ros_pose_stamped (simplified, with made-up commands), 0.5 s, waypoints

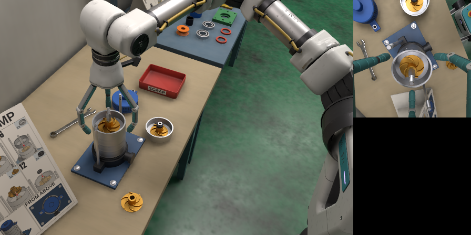R 601 -108 932, 0 0 -100, -44 90 0, 106, tips 0 -59 199, 51 29 199, -51 30 199. Base. Camera 328 430 1573, 12 -69 -71, -95 -29 12
pose: {position: {x: 0.6012, y: -0.1083, z: 0.9320}, orientation: {x: 0.227, y: -0.974, z: 0.000, w: 0.001}}
gripper: {position: 0.1057}
thumb: {thumb_x: 0.0000, thumb_y: -0.0594, thumb_z: 0.1991}
index: {index_x: 0.0511, index_y: 0.0293, index_z: 0.1994}
middle: {middle_x: -0.0514, middle_y: 0.0296, middle_z: 0.1992}
base: {forward: 0.0000, left: 0.0000, turn_left: 0.000}

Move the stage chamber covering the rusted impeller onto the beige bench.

pose: {position: {x: 0.6013, y: -0.1085, z: 0.9218}, orientation: {x: 0.228, y: -0.974, z: -0.002, w: -0.001}}
gripper: {position: 0.0979}
thumb: {thumb_x: 0.0000, thumb_y: -0.0529, thumb_z: 0.1991}
index: {index_x: 0.0456, index_y: 0.0269, index_z: 0.1994}
middle: {middle_x: -0.0459, middle_y: 0.0266, middle_z: 0.1992}
base: {forward: -0.0007, left: -0.0001, turn_left: 0.000}
